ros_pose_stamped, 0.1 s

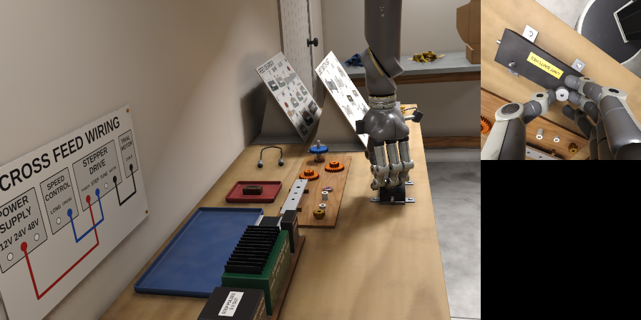R 468 -69 57, 0 0 -100, -80 60 0, 20, tips 0 -20 176, 30 15 176, 0 23 179, -30 14 176. Base. Camera -36 990 520, 64 -70 -32, -76 -64 -11
pose: {position: {x: 0.4681, y: -0.0691, z: 0.0573}, orientation: {x: -0.447, y: 0.895, z: -0.002, w: 0.002}}
gripper: {position: 0.0201}
thumb: {thumb_x: 0.0000, thumb_y: -0.0204, thumb_z: 0.1756}
index: {index_x: 0.0303, index_y: 0.0149, index_z: 0.1764}
middle: {middle_x: 0.0000, middle_y: 0.0230, middle_z: 0.1785}
ring: {ring_x: -0.0303, ring_y: 0.0140, ring_z: 0.1764}
base: {forward: 0.0000, left: 0.0000, turn_left: 0.000}

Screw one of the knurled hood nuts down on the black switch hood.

pose: {position: {x: 0.4659, y: -0.0701, z: 0.0561}, orientation: {x: -0.446, y: 0.895, z: -0.001, w: 0.001}}
gripper: {position: 0.0055}
thumb: {thumb_x: 0.0000, thumb_y: -0.0109, thumb_z: 0.1725}
index: {index_x: 0.0303, index_y: 0.0146, index_z: 0.1764}
middle: {middle_x: 0.0000, middle_y: 0.0121, middle_z: 0.1748}
ring: {ring_x: -0.0303, ring_y: 0.0139, ring_z: 0.1764}
